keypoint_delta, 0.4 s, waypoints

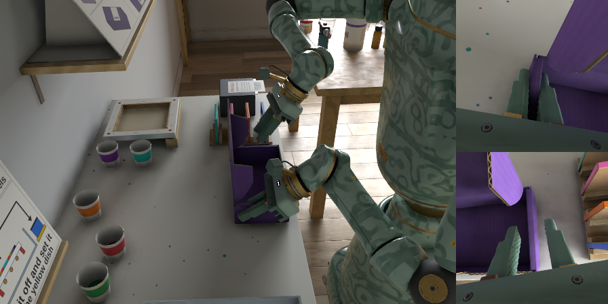R 61 563 826, -58 81 -9, -13 1 99, 30. L 11 624 609, -81 58 -1, -1 0 100, 9. Base. Camera 1456, -2 60 80, 100 4 0

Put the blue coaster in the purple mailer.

R494467585553494434502495412 L499503501501501496501501505 B500500500
